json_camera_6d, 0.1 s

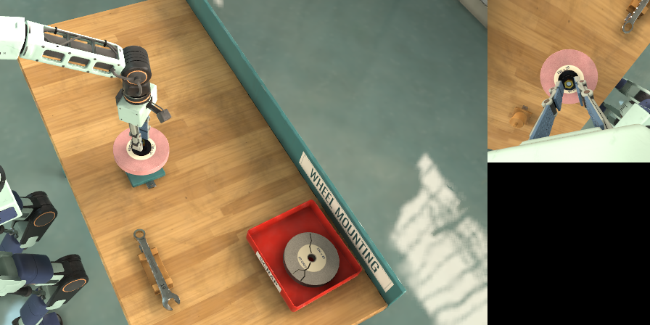R -272 -63 1407, -12 53 84, -33 78 -54, 28. Camera 1324, 13 -54 -83
{"arm": {"position": [-0.272, -0.063, 1.407], "rotation": [0.938, 0.337, -0.084, -0.327, 0.778, -0.536], "gripper": 0.028}}

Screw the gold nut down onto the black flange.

{"arm": {"position": [-0.272, -0.063, 1.407], "rotation": [0.980, -0.083, 0.183, 0.167, 0.843, -0.511], "gripper": 0.028}}
